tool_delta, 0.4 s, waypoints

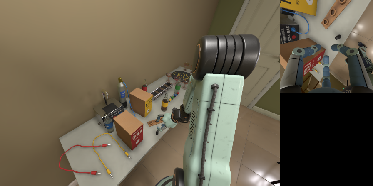R 137 625 445, -43 85 31, 45 50 -74, 33, tips 0 -25 147, 21 12 146, -21 12 146. Base. Head -38 38. Camera 772, 0 62 79, 100 0 0

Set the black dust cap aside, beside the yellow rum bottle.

R536533544488504534503t500499500i502501500m498501500
